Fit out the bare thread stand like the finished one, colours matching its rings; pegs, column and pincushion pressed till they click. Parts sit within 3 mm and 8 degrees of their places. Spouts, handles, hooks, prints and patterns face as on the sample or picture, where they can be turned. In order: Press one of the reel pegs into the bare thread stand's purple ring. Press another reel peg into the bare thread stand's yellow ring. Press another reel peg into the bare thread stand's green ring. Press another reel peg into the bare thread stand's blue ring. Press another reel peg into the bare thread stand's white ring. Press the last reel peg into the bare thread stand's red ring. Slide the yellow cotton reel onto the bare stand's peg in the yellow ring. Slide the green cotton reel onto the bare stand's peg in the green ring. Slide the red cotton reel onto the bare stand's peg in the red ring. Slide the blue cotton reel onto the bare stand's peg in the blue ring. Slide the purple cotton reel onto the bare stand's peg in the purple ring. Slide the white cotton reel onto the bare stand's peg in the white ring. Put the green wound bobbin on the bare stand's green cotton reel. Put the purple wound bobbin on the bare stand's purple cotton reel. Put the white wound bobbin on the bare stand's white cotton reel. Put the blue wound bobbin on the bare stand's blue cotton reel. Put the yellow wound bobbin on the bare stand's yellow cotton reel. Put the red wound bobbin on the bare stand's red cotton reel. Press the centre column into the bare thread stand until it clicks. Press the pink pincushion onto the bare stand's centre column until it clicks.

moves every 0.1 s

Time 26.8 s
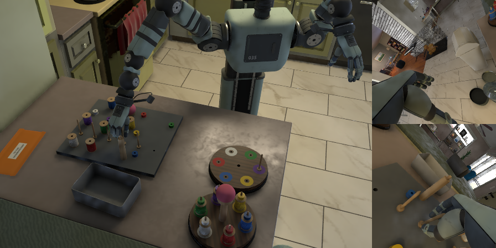C541 R446715480503600494457496410009t513524604i513554605m505537562r492534555e486618545 L627656498500600501462499593081t513510603i518411604m503411605r489410602e655600577

R501513501
R501506501t500503500m500500499r500500499
R501501501t500501500i500498500m500500501r500500501
Rt500502500i500499500m500500499r500501500
Rm500500501r500500501
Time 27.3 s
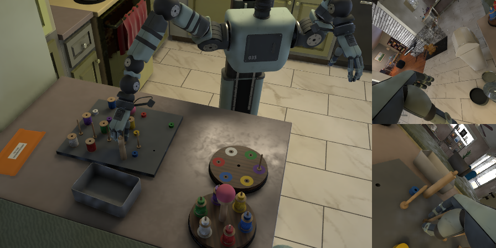C541 R446718480503600493457495410005t513527604i513553605m505537562r492534555e484620544 L627656498500600501462499593081t513510603i518411604m503411605r489410602e655600577

Rt499504500i500497500
Rt499505500i500496500
Ri500496500
Rt500505500i501496500
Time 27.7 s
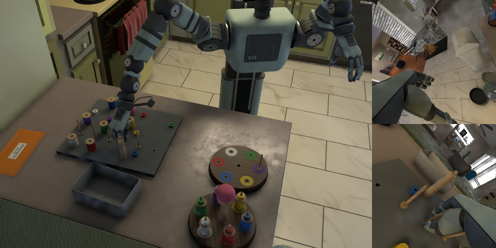C541 R446718480503600493457495410000t512531605i513549605m505537563r492534556e484620544 L627656498500600501462499593081t513510603i518411604m503411605r489410602e655600577

Rt500505500i500496500
Rt500501500i500495500
Rt500502499i500498499m500500499r500500499
R501498501m500500498
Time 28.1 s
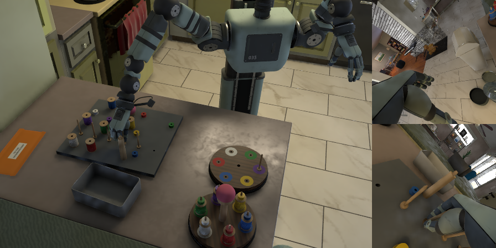C541 R446718480503600493457495410000t512532605i513547606m505537562r492534555e484620544 L627656498500600501462499593081t513510603i518411604m503411605r489410602e655600577

R501492501r500500498
R501483501t501503499
R503471500500499500500
R507460499500497500500
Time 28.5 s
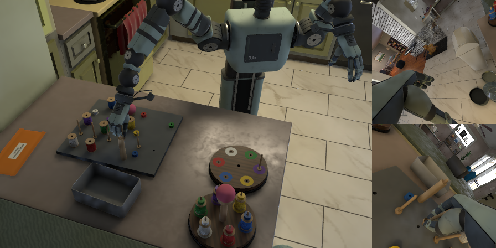C541 R446709480503600493458495409000t513533605i513548605m506537561r492534554e487617546 L627656498500600501462499593081t513510603i518411604m503411605r489410602e655600577

R517455494500495500500
R528458490500494500500
R538466485500494500500
R545475481500493500500
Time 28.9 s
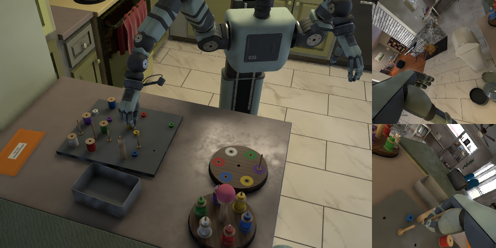C541 R460692475504600494467495406000t513533605i513548605m506537561r492534554e497608550 L628656498500600501462499593081t513510603i518411604m503411605r489410602e655600577

R548484480500492500500
R549490479500492500500
R549495480500492499500
R550498480500492499500
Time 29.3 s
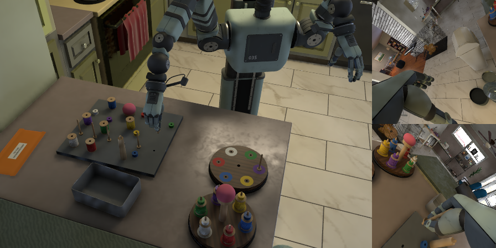C541 R481689465505600495479496402000t513533605i513548605m506537561r492534554e507605548 L628656498500600501462499593081t513510603i518411604m503411605r489410602e655600577

R550501480500491500500
R550503479499491500500
R550505479499491500500
R549506480500491500500
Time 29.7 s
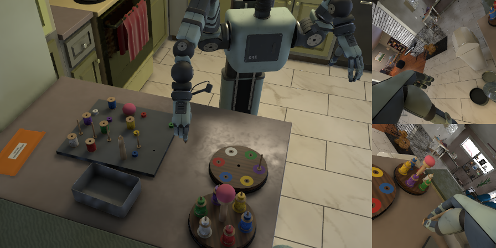C541 R504691456505600495492495400000t513533605i513548605m506537561r492534554e516607542 L628656498500600501462499593081t513510603i518411604m503411605r489410602e655600577

R548508480500491499500
R548510480500492500500
R548512480500492500500
R548513481499492500500
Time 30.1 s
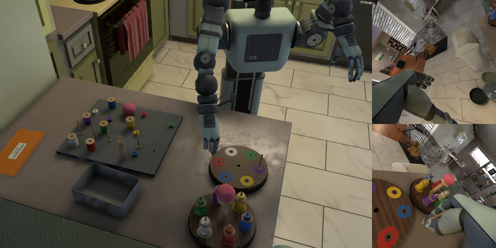C541 R525696446506600496505496400000t513533605i513548605m506537561r492534554e525612535 L628656498500600501462499593081t513510603i518411604m503411605r489410602e655600577

R546514482499493500500
R544515483500494500500
R537515485500495499500
R531514487500496500500
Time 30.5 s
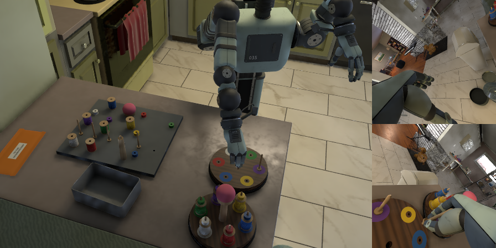C541 R543703439506600497514496401000t513533605i513548605m506537561r492534554e532620527 L628656498500600501462499593081t513510603i518411604m503411605r489410602e655600577

R523513491499497500500
R516512495499498500500
R509511498500498500500
R504510499
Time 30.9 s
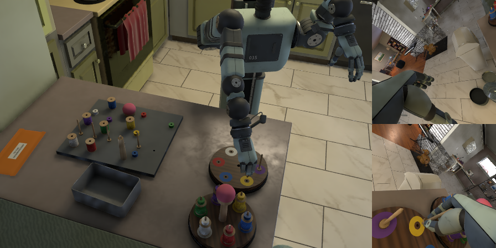C541 R550708436506600497517496402000t513533605i513548605m506537561r492534554e536626524 L628656498500600501462499593081t513510603i518411604m503411605r489410602e655600577

R501506500
hold
hold
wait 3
R498499501
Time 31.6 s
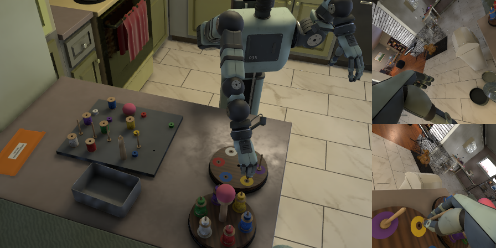C541 R550709436506600497517496402000t513533605i513548605m506537561r492534554e536627523 L628656498500600501462499593081t513510603i518411604m503411605r489410602e655600577

hold
hold
hold
R499503503498500500500
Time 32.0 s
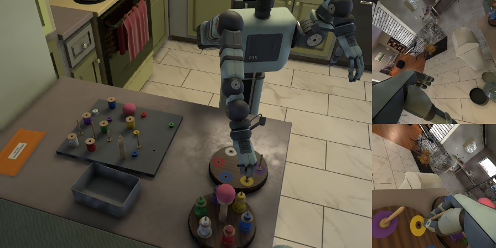C541 R549709436506600497517496402000t513533605i513548605m506537561r492534554e536627523 L628656498500600501462499593081t513510603i518411604m503411605r489410602e655600577

R499507504497500499500
R500508503
R500507502t499502499m500500499
R499507501
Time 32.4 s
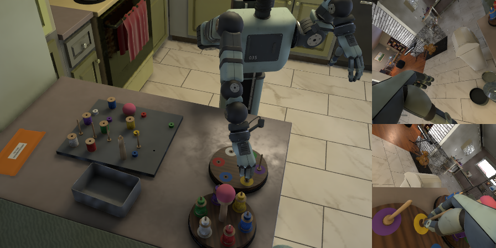C541 R549713437507600494517493402000t513533604i513548605m506537561r492534554e536627522 L628656498500600501462499593081t513510603i518411604m503411605r489410602e655600577

R499506501
R499504501
hold
hold
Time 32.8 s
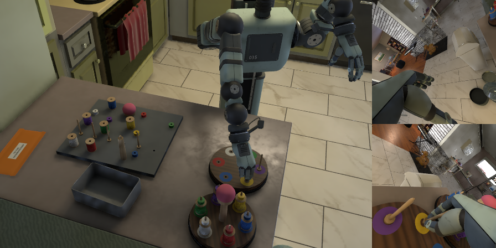C541 R549713436507600494517493402000t512533604i513548605m506537560r492534554e536628522 L628656499500600500462499593081t513510603i518411604m503411605r489410602e655600577

R499506501
R499508501
R499509501
R498511502
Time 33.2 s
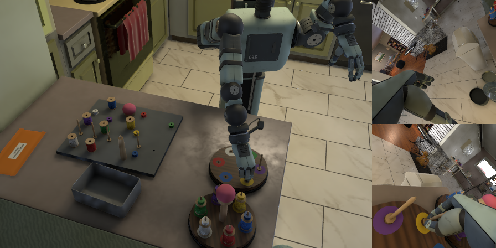C541 R549714436507600493517492402000t512533604i513548605m506537560r492534554e535629521 L628656499500600500462499593081t513510603i518411604m503411605r489410602e655600577

R498513502
R498515502
R498518503
R497517503
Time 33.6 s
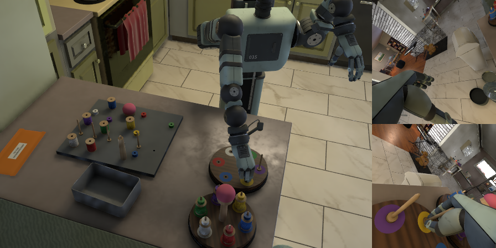C541 R549716437507599493517491402000t512534604i513548605m506537560r492534554e535630521 L628656499500600500462499593081t513510603i518411604m503411605r489410602e655600577

hold
R497516502
hold
hold
R498506501
